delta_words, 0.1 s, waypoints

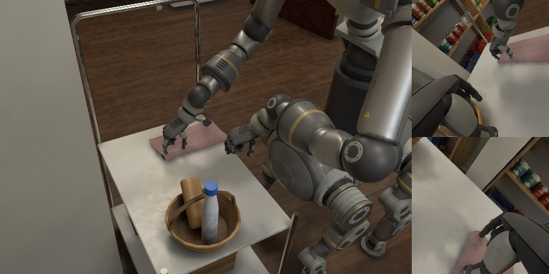R -91 887 995, 0 100 0, -89 0 -46, 34, tips 12 7 105, 13 71 105, 6 37 62, -9 33 56, -17 32 50. L 108 760 842, 0 100 0, 99 0 -13, 31, tips 13 -9 104, 13 -69 105, 5 -36 62, -9 -34 55, -18 -32 50. Camera 1366, 1 64 77, 100 -2 0

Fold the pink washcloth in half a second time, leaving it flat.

R left 1 down 3 away 2 ccw 1 open 1t500499500i500499500m499500501r500500500l500500500 L right 0 ccw 1 open 1t501500500i500500500m500500500r500500500l501500499
